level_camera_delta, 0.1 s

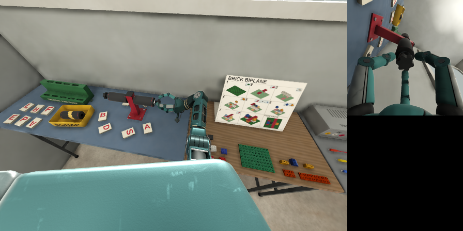R -84 506 493, -98 0 18, 1 -100 7, 51, tips 0 -34 152, 29 17 152, -29 17 152. Base. Head 86 52. Camera 653, 0 79 62, 100 0 0

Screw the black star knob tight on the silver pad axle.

R500500500556500489499t500500500i500500500m500500500 B500500500 E500500
